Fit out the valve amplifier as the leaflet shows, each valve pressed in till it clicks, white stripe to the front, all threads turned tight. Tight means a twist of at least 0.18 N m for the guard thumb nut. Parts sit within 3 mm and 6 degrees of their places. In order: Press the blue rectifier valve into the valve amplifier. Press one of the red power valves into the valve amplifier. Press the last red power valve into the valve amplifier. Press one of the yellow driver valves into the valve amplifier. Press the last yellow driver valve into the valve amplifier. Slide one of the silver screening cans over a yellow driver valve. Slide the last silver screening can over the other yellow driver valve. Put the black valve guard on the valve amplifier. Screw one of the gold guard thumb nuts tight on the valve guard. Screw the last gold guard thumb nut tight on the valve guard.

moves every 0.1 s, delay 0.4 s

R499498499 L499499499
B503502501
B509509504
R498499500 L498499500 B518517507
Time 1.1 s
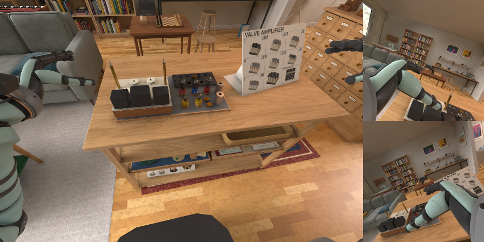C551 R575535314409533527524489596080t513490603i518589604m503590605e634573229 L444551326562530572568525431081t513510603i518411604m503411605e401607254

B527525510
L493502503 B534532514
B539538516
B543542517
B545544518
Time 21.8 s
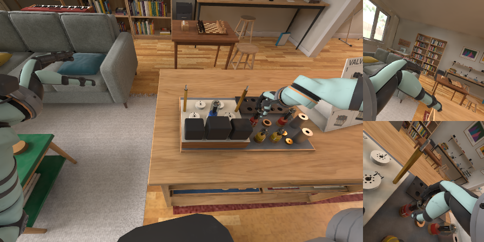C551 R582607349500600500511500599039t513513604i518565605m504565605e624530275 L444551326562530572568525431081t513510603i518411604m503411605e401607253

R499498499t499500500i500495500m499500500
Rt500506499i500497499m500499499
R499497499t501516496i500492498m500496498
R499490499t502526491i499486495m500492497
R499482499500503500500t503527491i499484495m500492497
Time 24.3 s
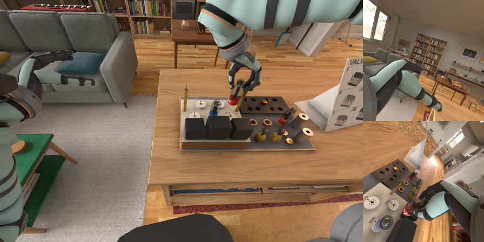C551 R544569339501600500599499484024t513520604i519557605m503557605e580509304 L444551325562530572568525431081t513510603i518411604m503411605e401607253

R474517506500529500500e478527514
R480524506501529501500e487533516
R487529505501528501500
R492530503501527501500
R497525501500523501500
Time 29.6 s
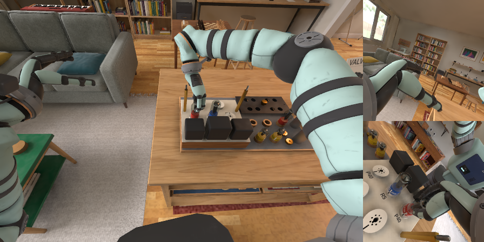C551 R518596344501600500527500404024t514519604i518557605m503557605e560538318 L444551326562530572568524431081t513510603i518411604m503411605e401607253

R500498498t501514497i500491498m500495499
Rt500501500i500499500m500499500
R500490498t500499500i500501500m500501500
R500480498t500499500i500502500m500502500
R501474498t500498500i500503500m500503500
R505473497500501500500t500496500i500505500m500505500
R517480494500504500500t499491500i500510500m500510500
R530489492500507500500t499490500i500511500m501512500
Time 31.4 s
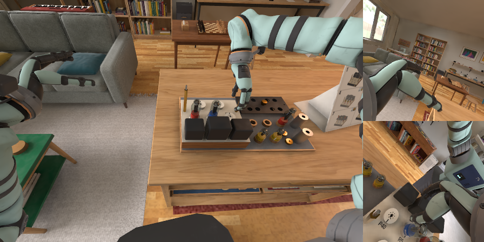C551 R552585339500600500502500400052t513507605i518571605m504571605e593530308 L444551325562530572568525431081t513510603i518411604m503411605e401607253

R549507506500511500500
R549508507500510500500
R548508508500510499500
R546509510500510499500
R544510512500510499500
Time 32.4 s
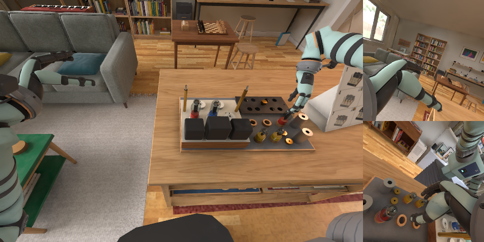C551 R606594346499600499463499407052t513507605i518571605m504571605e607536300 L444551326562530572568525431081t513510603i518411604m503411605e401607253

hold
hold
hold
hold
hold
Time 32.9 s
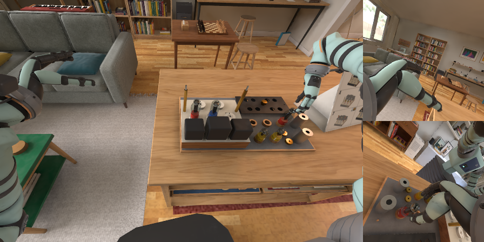C551 R616599350500600500456500410052t513507605i518571605m504571605e602542305 L444551325562530572568525431081t513510603i518411604m503411605e401607253

R498498498
R497498498
hold
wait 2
R498506498500497500500t500506500i500495500m500495500
R498515498500494500500
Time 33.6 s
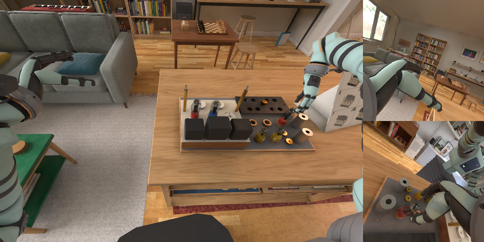C551 R615599350500600500456500410052t513507605i518571605m504571605e602542305 L444551325562530572568525431081t513510603i518411604m503411605e401607253

R499519498500494500500i500495500m500495500
R499518498500496500500t500505500i500495500m500495500
R499513498t500504500i500495500m500495500
R499507498t500504500i500495500m500495500
R499502498t500504500i500495500m500495500
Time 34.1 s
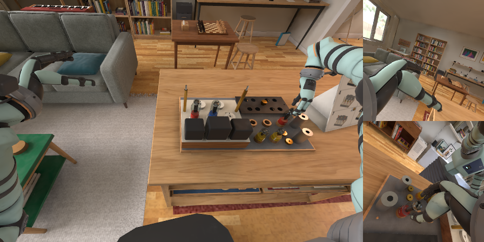C551 R615604350500600500461500408043t513511605i518567605m504568605e602544305 L444551325562530572568525431081t513510603i518411604m503411605e401607253

Rt500504500i500495500m500495500
Rt500504500i500495500m500495500
Rt500500499i500499500m500495500
Rm500495500
R499496498t500507499i499496499m500498499
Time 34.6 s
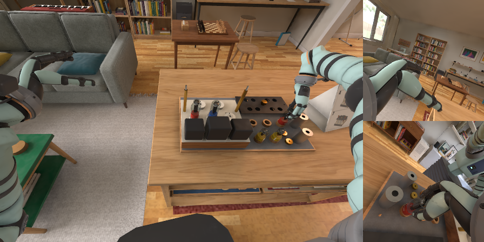C551 R615610350500600500464500407031t513516605i518560605m504561605e601548306 L444551325562530572568525431081t513510603i518411604m503411605e401607253

R499490498500499499500t501518496i499489497m500497498
R498483498500498499500t501519496m500497498
R493479497500492500500t502519496i500488497m500495498
R487478497500485500500t502519495i500487496m500494497
R479477497500478500500t502520494i499486496m500493497
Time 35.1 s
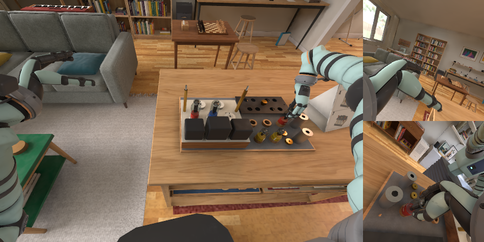C551 R615609350500600500464500407027t513517604i518558605m504556606e601548306 L444551325562530572568525431081t513510603i518411604m503411605e401607253

R472476496500473500500t502523493i499484495m500492497
R469476496500471500500t503525491i499483494
R468478496499471500500t503526491i499482494m501492497
R467479496499471501500
R466480496500471501500m501491497
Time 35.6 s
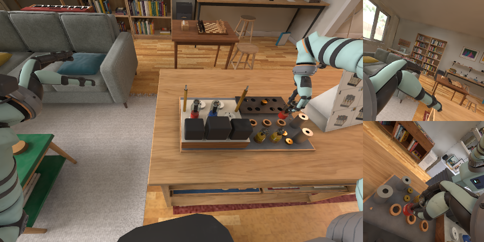C551 R608598350501600500491500400025t513520604i518558605m503557605e602538304 L444551325562530572568525431081t513510603i518411604m503411605e401607253

R466481497500471500500
R466482496500471500500
R465483496499471500500
R464484497499471500500
R464487497500471501500
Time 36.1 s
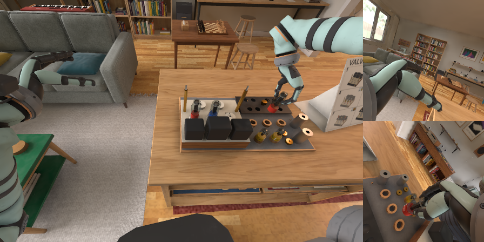C551 R591587348500600500545500411024t513520604i518558605m504557605e600525302 L444551325562530572568525431081t513510603i518411604m503411605e401607253

R463490496500471501500
R463494496500471500500
R464499496500471500500e485498507
R467508497500472501500e489504508
R473516497499473501500e493508508
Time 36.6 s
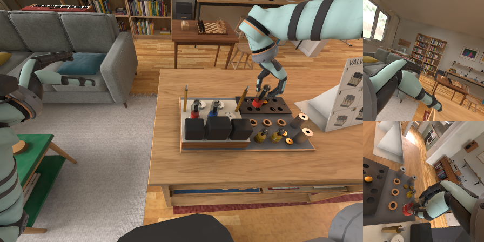C551 R571580347500600500586500449024t513520604i518558605m504557605e593516302 L444551325562530572568525431081t513510603i518411604m503411605e401607253

R484518498500478501500
R493518498500484501500
R499515498500491500500
R501512499500496500500
R500506499
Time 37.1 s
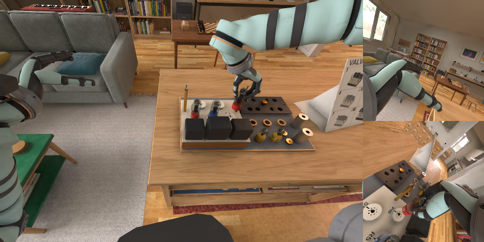C551 R554584345501600500600499501024t513520604i518558605m504557605e587515305 L444551325562530572568525431081t513510603i518411604m503411605e402607253

hold
hold
hold
hold
hold
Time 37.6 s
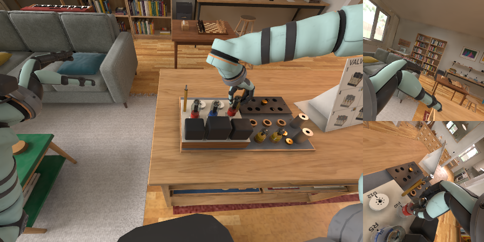C551 R553591345500600500599500513024t513520604i518558605m504557605e587519307 L444551325562530572568525431081t513510603i518411604m503411605e401607253

R501498499
R502498500
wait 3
R502501499
R503503499500499500500
R502504499
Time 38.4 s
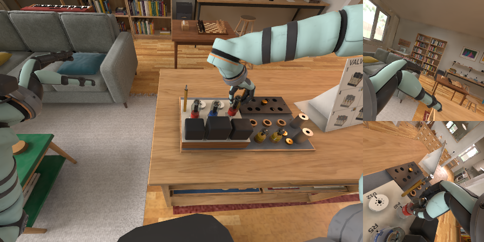C551 R553591346500600500599500513024t513520604i518558605m504557605e588519306 L444551325562530572568525431081t513510603i518411604m503411605e401607253

R501504499
R500504499
R500504499
R501505499
hold
R501504500
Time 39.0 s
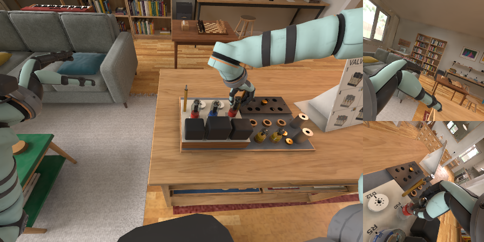C551 R554593346500600500599500514024t513520604i518558605m504557605e588520307 L444551325562530572568525431081t513510603i518411604m503411605e401607253

hold
hold
hold
R501501499
R501498499
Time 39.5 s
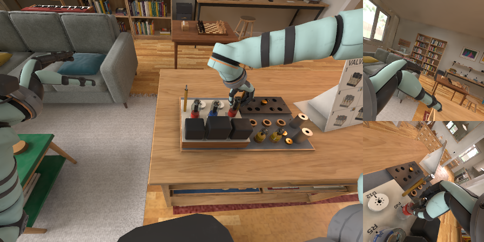C551 R554593346500600501599500514025t513520604i518558605m504557605e588520308 L444551326562530572568525431081t513510603i518411604m503411605e402607254

R501495499
R501493499
R500494498
hold
hold
hold
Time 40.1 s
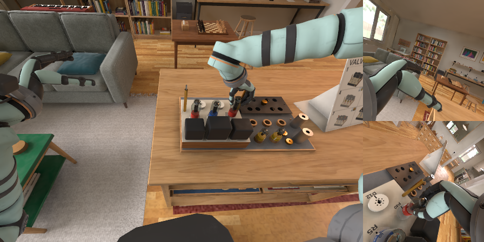C551 R554593346500600500599500514024t513520604i518558605m504557605e588520306 L444551326562530572568524431081t513510603i518411604m503411605e401607253

R500502498
R499505497
R499505498
R500505499
hold
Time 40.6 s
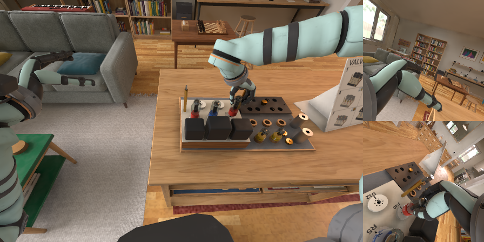C551 R554592346500600500599500514024t513520604i518558605m504557605e588519306 L444551325562530572568525431081t513510603i518411604m503411605e401607253

hold
hold
R500499498t502525492
hold
hold
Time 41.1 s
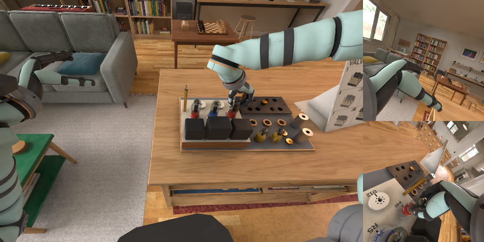C551 R554595345500600500599500514024t513520604i518558605m504557605e588521307 L444551325562530572568525431081t513510603i518411604m503411605e401607253

hold
R501501499
R501505499
R500506499
R501508499
R501511499
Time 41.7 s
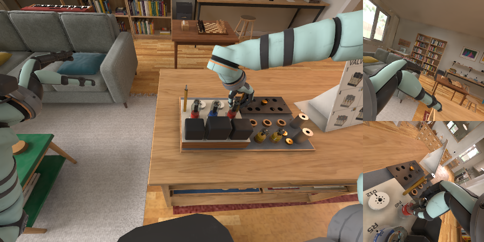C551 R554595345500600500599500514024t512520604i518558605m504557605e588521307 L444551325562530572568525431081t513510603i518411604m503411605e401607253

R501513499t503526491
hold
R502511500
R502507500
R502503499
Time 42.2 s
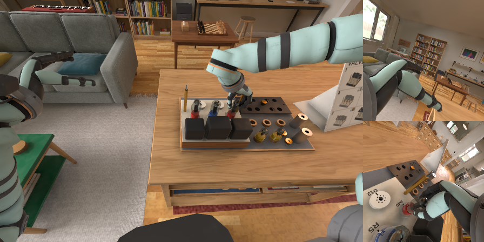C551 R553597346500600501599500514025t512520604i518558605m504557605e588522309 L444551326562530572568525431081t513510603i518411604m503411605e402607254

R502499499
R502496499
R502496498
hold
hold
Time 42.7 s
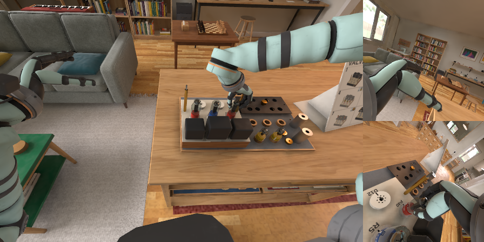C551 R553596346500600500599500514025t512520604i518558605m504557605e588522308 L444551326562530572568524431081t513510603i518411604m503411605e402607254

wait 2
R501498499t501514497i500492498m500496499
Rt499500500i500500501m500501500
R501489498t500499500i500501500
R501479499t500499500i500502500m500502500
R501473499500498500500t500498499i500502499m500503500
R503472498500495500500t500496500i500504500m500504500
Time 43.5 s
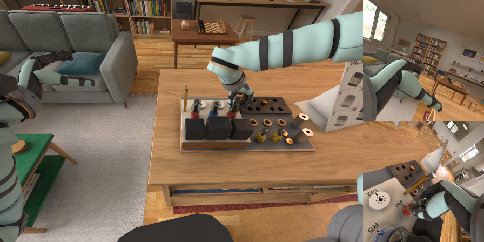C551 R554596345500600500599500514025t512519604i518557605m504556605e588521307 L444551325562530572568525431081t513510603i518411604m503411605e402607253

R512479495500489500500t500493500i500508500m500509500
R523489491500482500500t501495500i500506500
R533500488500476500500
R538508486500473500500i500502500
R539513486500471500500
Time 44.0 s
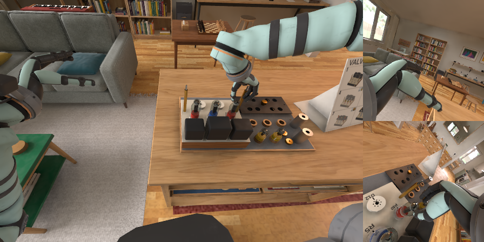C551 R554586345500600500598500517030t512517604i518560605m504559605e589515304 L444551325562530572568525431081t513510603i518411604m503411605e401607253

R538516486500471500500
R536518486500472500500
R535519486500472500500
R534520487500471500500
R534521487500472500500
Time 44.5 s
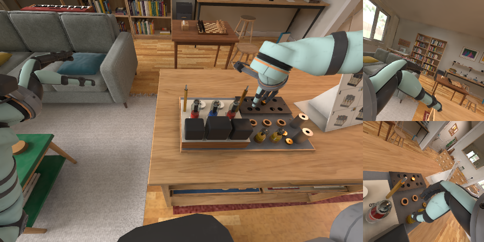C551 R572587339500600500581500559042t513512604i518566605m504567605e612518287 L444551325562530572568525431081t513510603i518411604m503411605e401607253

R530521488500474500500e512514455
R525519490501477500500e505505467
R516514494501483500500e502502481
R508510497501490500500
R503505498500495500500
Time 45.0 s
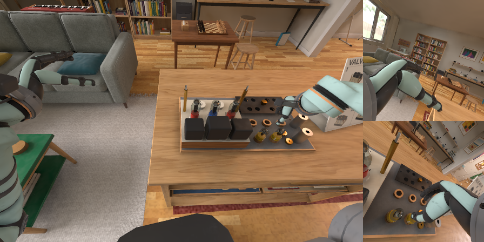C551 R591599333499600500538500593042t513512604i518567605m504567605e630533257 L444551326562530572568525431081t513510603i518411604m503411605e401607254

hold
hold
hold
hold
hold
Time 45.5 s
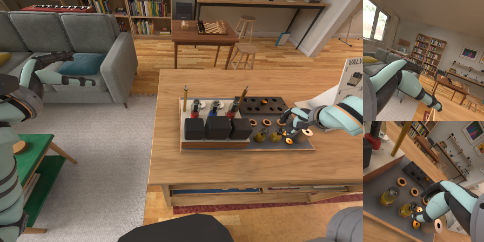C551 R599607330500600500511500599042t513512604i518567605m504567605e632535247 L444551326562530572568525431081t513510603i518411604m503411605e401607254

hold
hold
R498498499
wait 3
R499507499t500505500i500495500m500495500
R499515499
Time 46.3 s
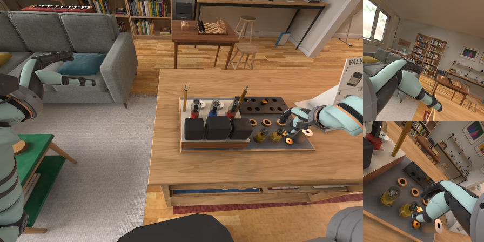C551 R599607330500600500511500599042t513512604i518567605m504567605e632535247 L444551326562530572568525431081t513510603i518411604m503411605e401607254

R499518499t500505500i500495500m500495500e497494516
R499518499t500504500i500495500m500495500e497493517
R499514498t500504500i500495500m500495500
R499507498i500495500m500495500
Rt500503500i500495500m500495500
R500499499t500503500i500495500m500495500
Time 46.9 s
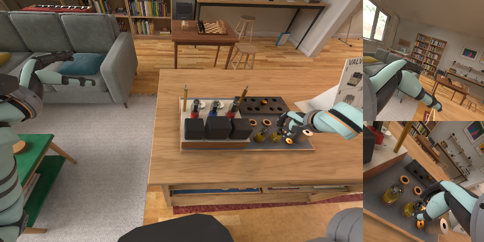C551 R599612330500600500511500599034t513516604i518562605m504562605e631533251 L444551326562530572568525431081t513510603i518411604m503411605e401607254

Rt500501500i500495500m500500499
Rt500504499i500497499m500498499
Rt501516496i499491497m500494498
R500497499t501521494i499488496m500492498
R500489499i499488496
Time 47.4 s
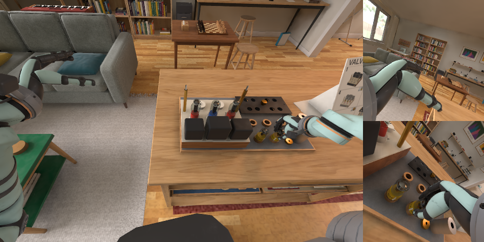C551 R599617330500600500511500599024t513519604i518556605m504557606e631532254 L444551326562530572568525431081t513510603i518411604m503411605e401607254

R499480499500503500500t501520494i500487496m500492497
R497472499500510500500
R495465501500518500500m501491497
R490459504500524499500t502521493
R484455507500528499500t502524492i498486495m501490497
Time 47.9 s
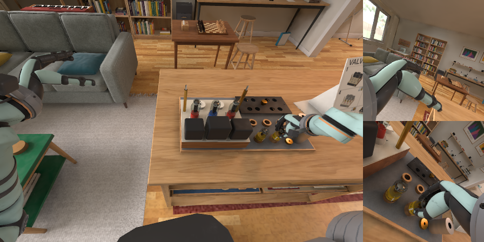C551 R599614330500600500512500599021t513521604i517554605m503556605e631532253 L444551326562530572568525431081t513510603i518411604m503411605e401607253

R476456510500530500500t503527490i498484494m500489496
R470459512500531500500t503528489i498483493m500488495
R466464514500531500500
R462469515500530499500e466480561
R458473517500530499500e456476560
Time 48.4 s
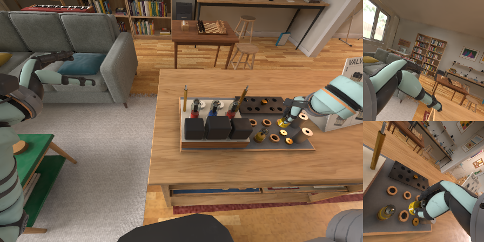C551 R594594333500600500550500586020t513522604i518553605m504556606e630531255 L444551326562530572568525431081t513510603i518411604m503411605e401607254

R456477518501531499500
R455484517500531500500
R454488518500530500500e441485542
R454492519500530500500e437487536
R454497519501530500500e436493530
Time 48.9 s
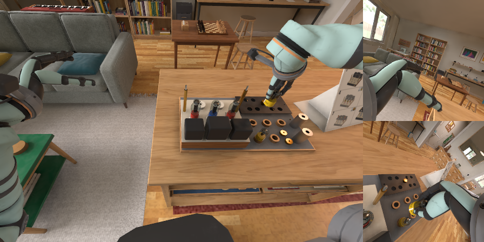C551 R574577341500600500590500544019t513522604i517553605m502556605e615522285 L444551326562531572568525431081t513510603i518411604m503411605e401607253

R454503518501529500500
R455508518501529500500
R458516517501530500500t501527489
R462524516501530500500
R469531513501529500500
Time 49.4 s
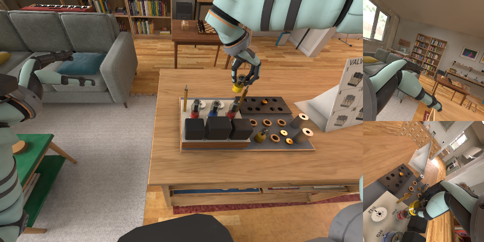C551 R548573352500600500599500487019t513522604i517553605m502556605e583514306 L444551325562530572568525431081t513510603i518411604m503411605e402607253

R478535509501527501500
R488532505501522501500
R496526502501516501500
R500519500501509500500
R502514498500503500500t501524491i500485494m501489496
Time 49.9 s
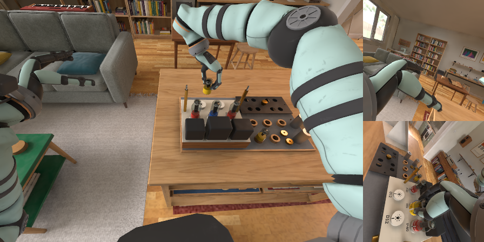C551 R527586360501600500576499435019t513522604i517553605m502556605e552528316 L444551325562530572568524431081t513510603i518411604m503411605e402607253

R502507498t500519494i500489496m501491497
hold
hold
hold
hold
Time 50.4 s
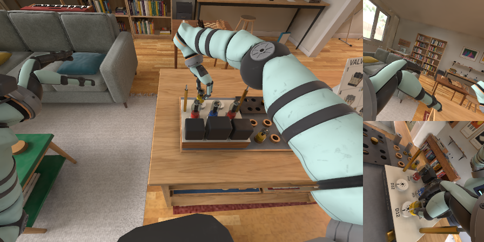C551 R525598362501600500561499421019t513522604i518553605m502556606e544542318 L444551325562530572568525431081t513510603i518411604m503411605e402607253

hold
hold
R503499496
hold
hold
hold
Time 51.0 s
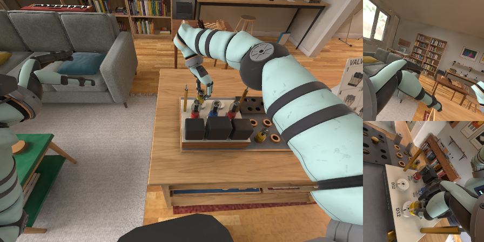C551 R525598362500600500561500421020t512521604i518553605m503556606e544542318 L444551325562530572568525431081t513510603i518411604m503411605e402607253

hold
R503500498500497500500
R505502499500494500500
R504504499
R502505498
R501505498
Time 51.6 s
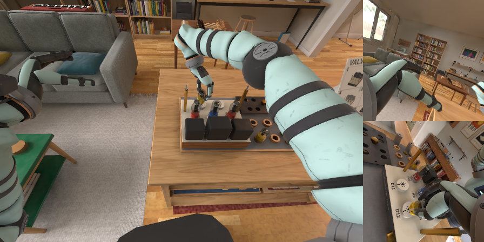C551 R525599361500600500561500421020t512521604i518553605m503556606e546542318 L444551325562530572568525431081t513510603i518411604m503411605e402607253

R501504498t502520494
R501502497
hold
hold
hold
